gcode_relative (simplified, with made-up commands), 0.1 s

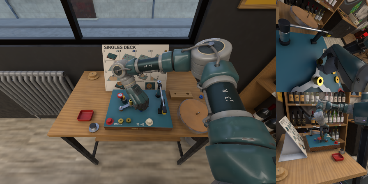R 462 -128 881, 0 0 -100, -86 -51 0, 10, tips 16 29 124, 15 64 125, 7 44 65, -10 41 58, -21 40 53. Base. Camera 132 -24 1346, 68 -18 -71, -26 -97 0

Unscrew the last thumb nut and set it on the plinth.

G91 G1 X0.0 Y0.0 Z0.0 A0.2 B0.1 C11.1 S0.0
